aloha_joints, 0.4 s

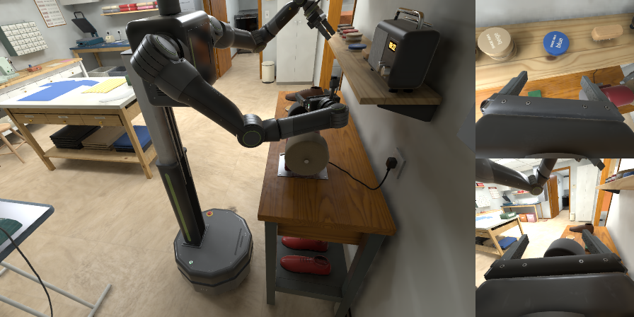R joints 43 -8 58 88 -95 99, 539 112 1190, -34 94 0, 94 34 0, 110. L joints 39 63 96 -111 86 3, 620 439 1348, 67 -19 -72, -26 -96 1, 110. Torso joints 915. Camera 459 -817 1553, -22 78 -59, 97 20 -9
[0.681, 1.092, 1.678, -1.942, 1.499, 0.049, 1.00, 0.743, -0.142, 1.009, 1.536, -1.666, 1.724, 1.00, 0.915]

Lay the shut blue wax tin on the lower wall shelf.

done
